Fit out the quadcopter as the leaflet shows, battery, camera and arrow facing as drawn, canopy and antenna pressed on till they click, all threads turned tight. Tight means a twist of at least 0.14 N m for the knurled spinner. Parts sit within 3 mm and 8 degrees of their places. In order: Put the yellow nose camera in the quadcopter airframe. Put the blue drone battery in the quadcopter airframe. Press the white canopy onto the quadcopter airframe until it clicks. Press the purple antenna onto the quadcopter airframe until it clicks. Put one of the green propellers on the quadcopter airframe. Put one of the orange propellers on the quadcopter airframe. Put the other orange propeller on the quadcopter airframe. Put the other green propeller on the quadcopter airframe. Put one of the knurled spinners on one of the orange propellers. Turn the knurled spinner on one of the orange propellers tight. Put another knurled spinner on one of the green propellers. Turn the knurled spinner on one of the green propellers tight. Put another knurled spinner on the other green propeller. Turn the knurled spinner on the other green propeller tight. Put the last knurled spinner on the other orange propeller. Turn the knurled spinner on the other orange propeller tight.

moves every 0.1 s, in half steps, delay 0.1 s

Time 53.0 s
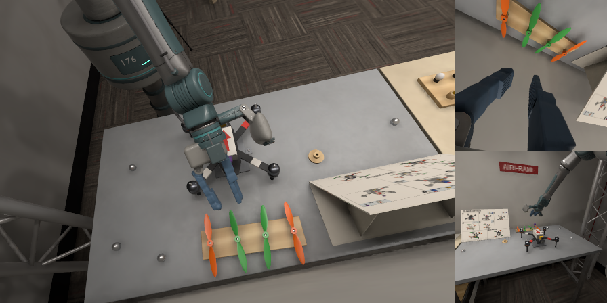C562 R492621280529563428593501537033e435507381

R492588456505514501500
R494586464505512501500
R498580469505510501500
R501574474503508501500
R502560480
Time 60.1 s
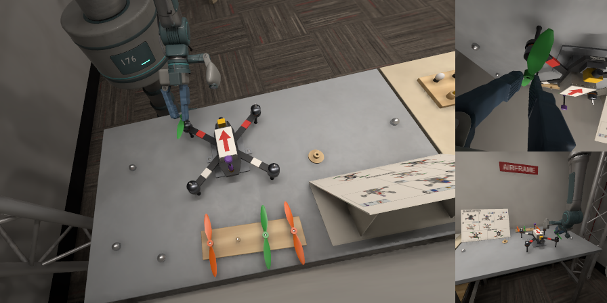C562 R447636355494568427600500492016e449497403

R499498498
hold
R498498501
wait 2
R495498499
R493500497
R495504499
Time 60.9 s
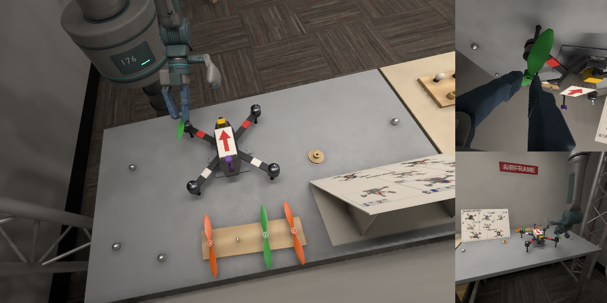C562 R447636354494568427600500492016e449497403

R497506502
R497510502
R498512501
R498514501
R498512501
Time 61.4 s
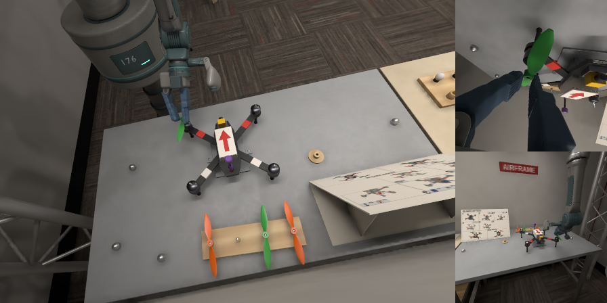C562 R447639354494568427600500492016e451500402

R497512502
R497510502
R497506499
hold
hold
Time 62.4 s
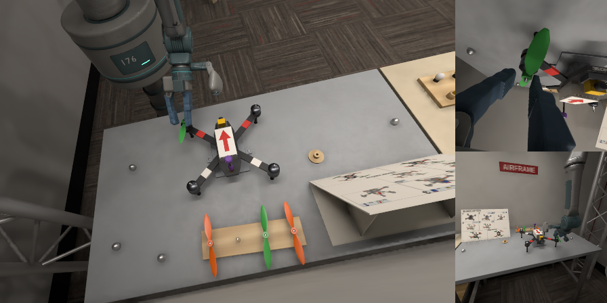C562 R448643354494568427600500492030e452504401

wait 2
R498482508
R498464513
R501446513500504496500
R503436505500510488500
R507438477499520475500
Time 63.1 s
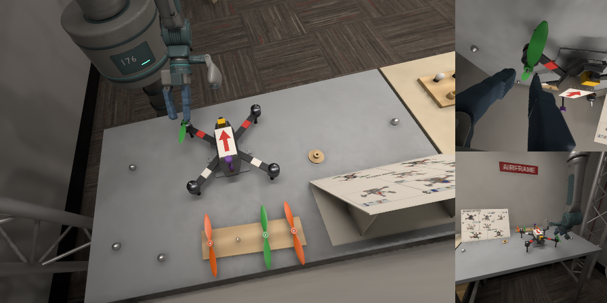C562 R448636356494568427600499491030e450497405

R508452451497530464500
R511468428497538455500
R513478420497542448500
R512486418499544444500
R509490418498544443505
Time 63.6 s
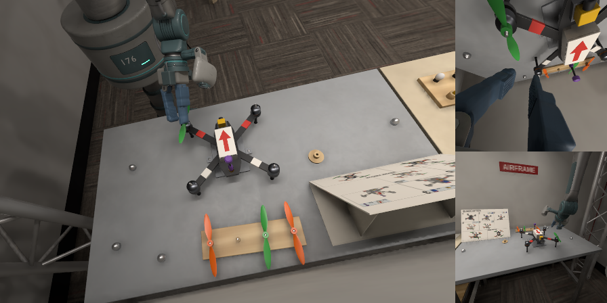C562 R452625342497569427586465463030e440488402

R509494418498546443500
R511496417499546444500
R512498418499544444500
R512500418501544443500
R510504419501544443500
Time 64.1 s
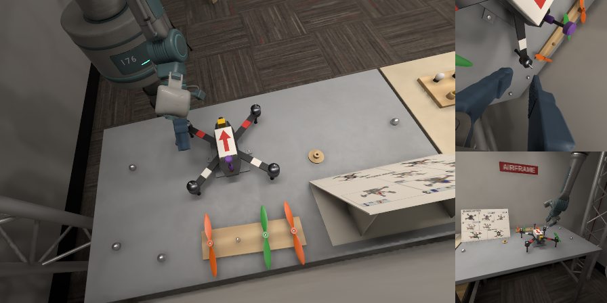C562 R455625319501568427534431436035e433491392

R510506419502544445500
R511512421504544444500
R513514420504544444500
R511516421505544443500
R512520423505544443500
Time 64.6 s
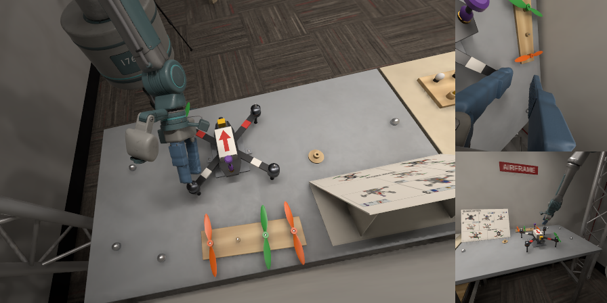C562 R459628297506569427467433434035e429500382

R511526426506544445500
R512532427506544445500
R512536430506546445500
R509542434508544446500
R510550438508538451500
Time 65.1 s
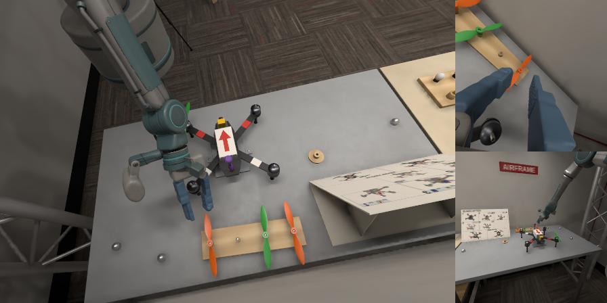C562 R462636275511569428415469457035e427515372

R509554445506532459500
R509552460504520472500
R505546474501510486500
R503532486
R501518495
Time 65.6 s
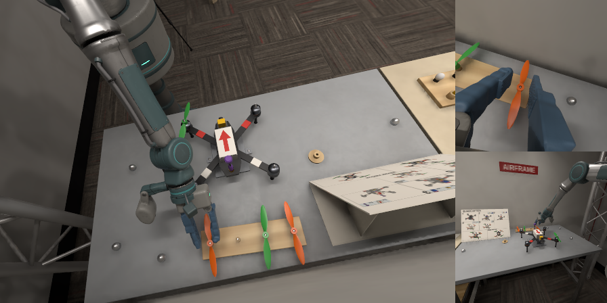C562 R465650261514568428402500481035e426535365

R500506500
hold
hold
hold
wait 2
R499496505
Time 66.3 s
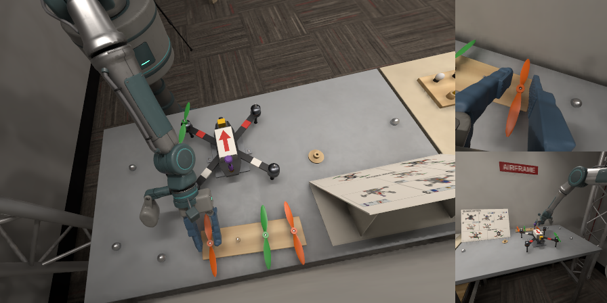C562 R465653260514568428402500480035e426539364

hold
R498496504
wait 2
R499508503502500499500
R501520502503502498500
R502524499
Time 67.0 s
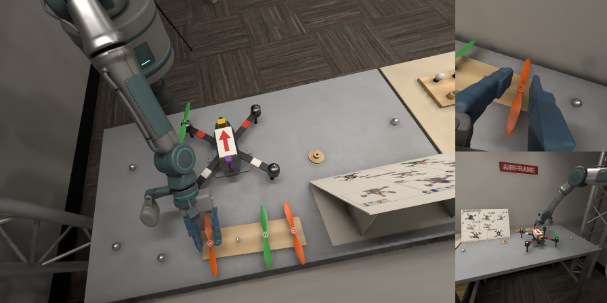C562 R466654261514568428402500480035e427539364

R501520497
R500516496
R501512497
R501506502
R504498502
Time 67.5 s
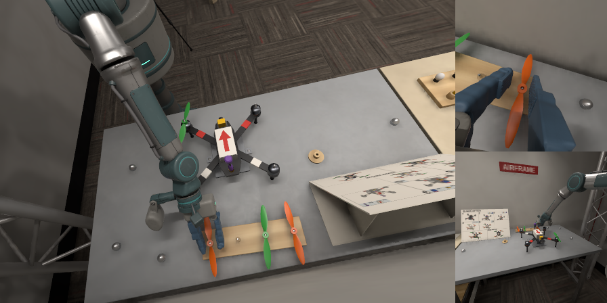C562 R466660259514569429402501481035e427546364

hold
R499498505
hold
R499496505500500500465
hold
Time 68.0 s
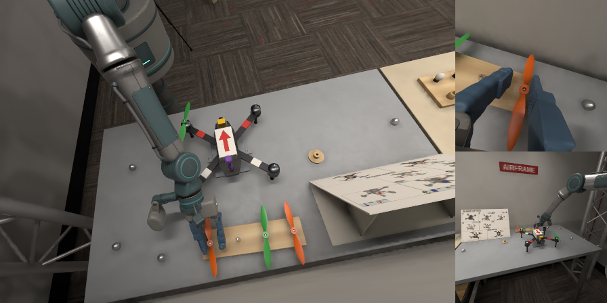C562 R467660259514569429402501481035e427547364

hold
hold
hold
hold
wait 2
R496486505
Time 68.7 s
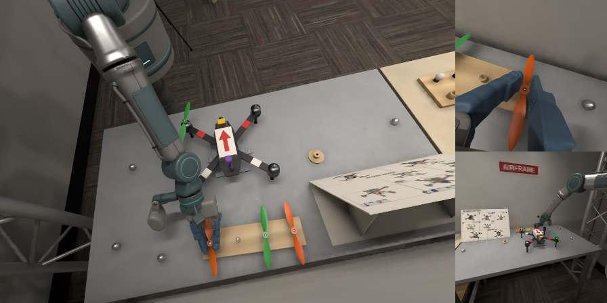C562 R467660259514569429402501481017e427547364

R496472505
R496456505
R493442509500502500500
R489426525500506500500
R483416545500512500500
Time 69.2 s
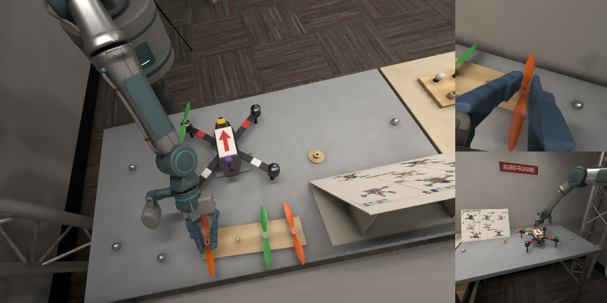C562 R467650260513569429402501482017e427539365

R476418566501516502500
R471428580501516502500
R467442590500518500500
R465454593500518500500
R467464592499516503500
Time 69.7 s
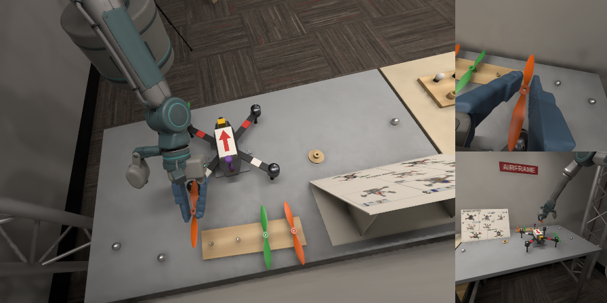C562 R460631279504569427400502496017e428512374

R468474587499514503500
R473496572501512502500
R479516555501510502500
R487534533500508500500
R493542516
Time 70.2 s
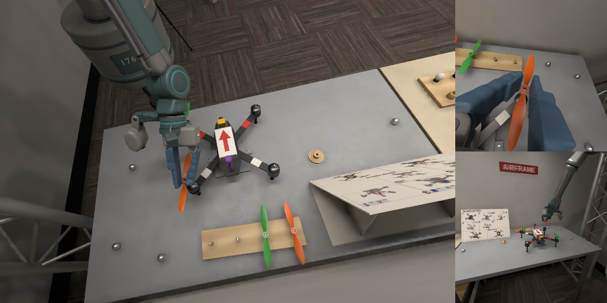C562 R454629297495568427400500507017e431501382

R497534507
R499518503
hold
hold
hold
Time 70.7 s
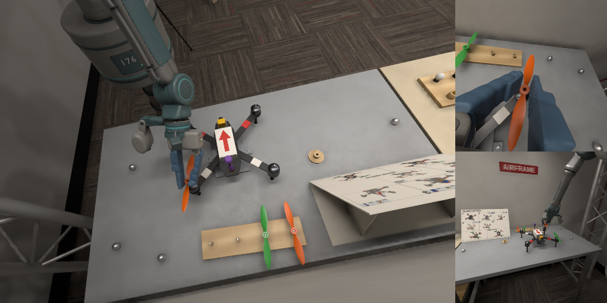C562 R453636298494568427400500508017e433506380

R498498501
hold
hold
hold
R498498501
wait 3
R498500501502500503500
R498504501503500505500
R499508503
R498508504
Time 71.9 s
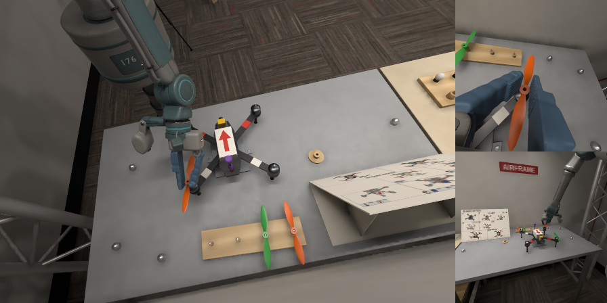C562 R453637298493569428400498508017e433507380

R497510502
R498512501
R498514501
R498512501
R498512501
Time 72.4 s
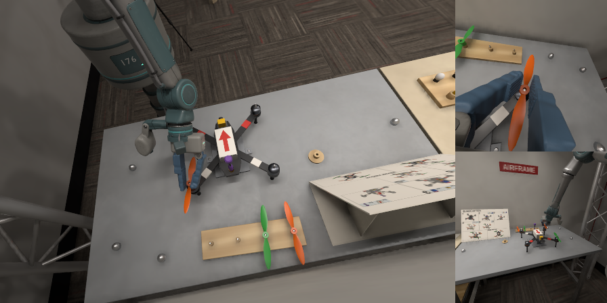C562 R453641298493569428400498508017e434510379

R498510501
hold
R498500501
hold
hold
R495500503500500500513
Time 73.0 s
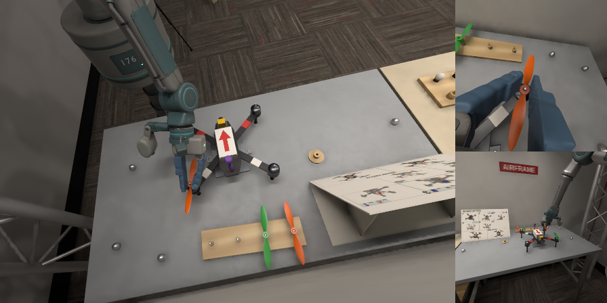C562 R453643298493569428400498508017e435512378

R492500502
hold
hold
hold
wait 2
R499486505
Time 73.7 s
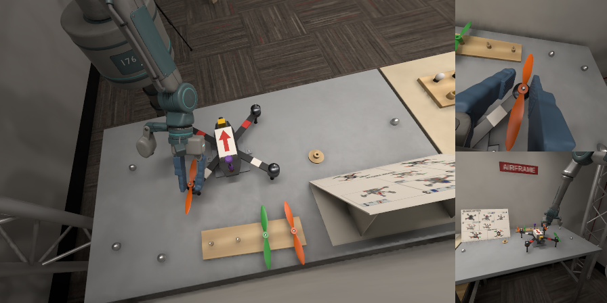C562 R453643298493569428400498508030e434512378

R499474510
R500462512
R500456512
R500452507
R498456501
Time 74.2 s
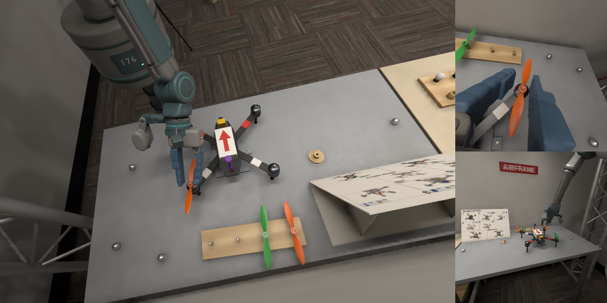C562 R453635300493569428400498508030e433506381

R497466499
R497476499
hold
R498494501
hold
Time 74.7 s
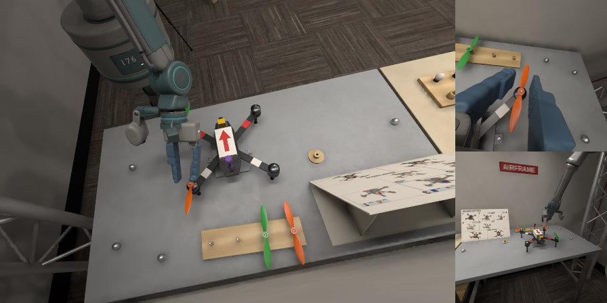C562 R453629300493569428400498508030e431500383

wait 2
B504505500
B512513500
B521522500
B529531500
B536538500
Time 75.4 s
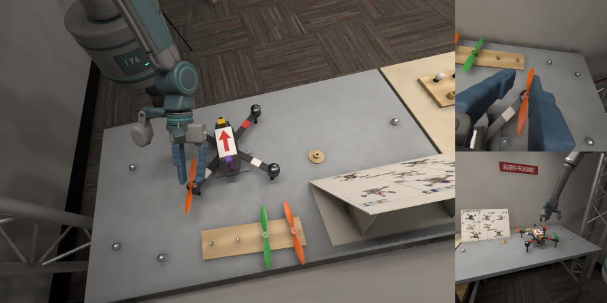C562 R459629298493569428400498508030e438500381

B540543500
B542545500
B543546500
B543546501
B540543501
